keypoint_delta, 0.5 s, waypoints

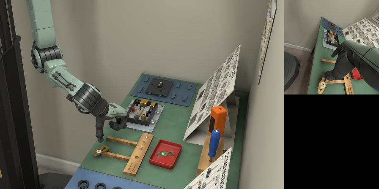R -88 835 1104, -2 100 6, 64 -3 76, 46, tips 20 11 149, 20 100 150, 8 53 90, -13 49 79. Base. Camera 899, 2 52 86, 100 -4 0

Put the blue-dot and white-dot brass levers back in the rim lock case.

R473523447488498501505500498t500500500i500500500m500500500r500500500 B500500500
